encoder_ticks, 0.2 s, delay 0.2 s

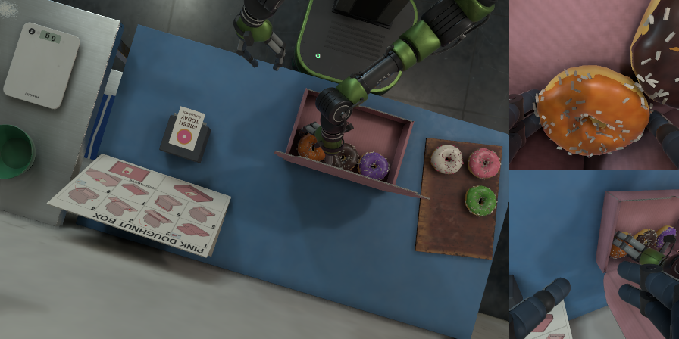R joints 21 -4 135 -7 -103 -111, 456 -302 232, 38 40 -83, -17 91 37, 43, tips 0 -30 145, 12 29 147, -12 29 146. L joints -37 26 60 -40 -68 -86, 609 -98 24, 19 -20 -96, 74 67 0, 91, tips 0 55 145, 12 -54 147, -12 -53 147. Torso joints 679. Base. Camera 768 -239 1377, -3 -1 -100, -29 96 0
2287,2008,3589,1971,877,788,43,0,-30,145,12,29,147,-12,29,146,1632,2348,2727,1595,1280,1073,91,0,55,145,12,-54,147,-12,-53,147,679,0,0,2048

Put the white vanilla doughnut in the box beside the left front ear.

2286,2007,3590,1970,877,788,43,0,-31,145,12,30,147,-12,30,147,1633,2340,2790,1609,1237,1035,97,0,58,145,12,-56,147,-12,-56,147,679,0,0,2048
